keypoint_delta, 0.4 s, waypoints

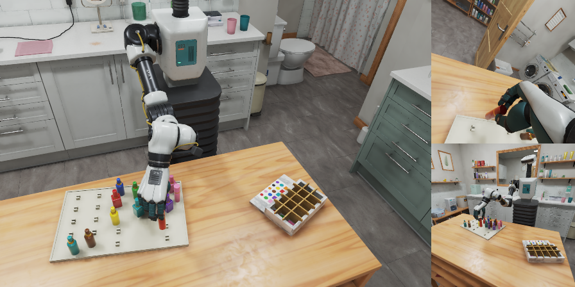R -115 743 568, 0 100 -3, -14 -3 -99, 16, tips 15 32 125, 22 63 126, 4 63 125, -10 40 66, -22 39 59. Base. Camera 923, 4 64 76, 100 -6 0

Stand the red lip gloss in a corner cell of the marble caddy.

R503500501496499485500499515t501506499i500495499m500500500r500500499l500500500 B495591519
